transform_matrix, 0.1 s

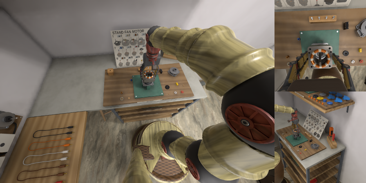R 455 127 153, 0 0 -100, 16 -99 0, 84. Camera 40 195 677, 47 1 -88, 3 -100 0
matrix: 0.988 0.157 -0.002 0.455 0.157 -0.988 -0.004 0.127 -0.003 0.003 -1.000 0.153; gripper: 0.084

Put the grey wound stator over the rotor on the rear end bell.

matrix: 0.987 0.158 -0.002 0.455 0.158 -0.987 -0.004 0.127 -0.002 0.003 -1.000 0.150; gripper: 0.074
